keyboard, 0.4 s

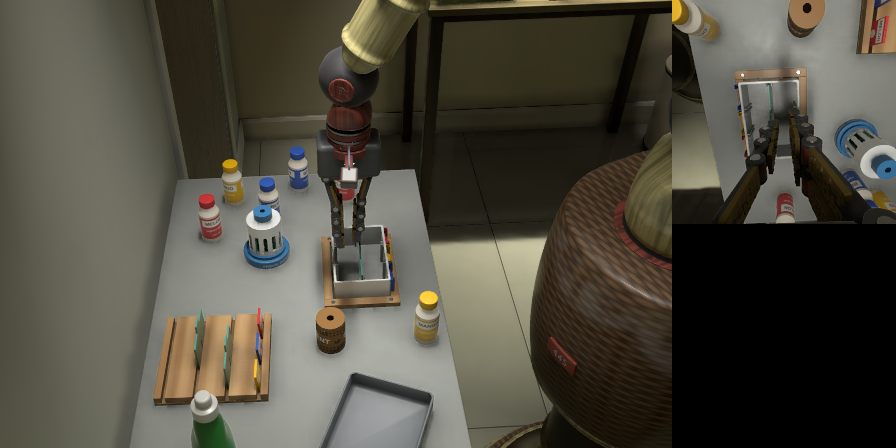R 3 806 897, -1 100 -1, -100 -1 -4, 13. Base. Camera 914, -1 66 75, 100 2 0

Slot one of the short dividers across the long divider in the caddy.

> a76 r8 s43
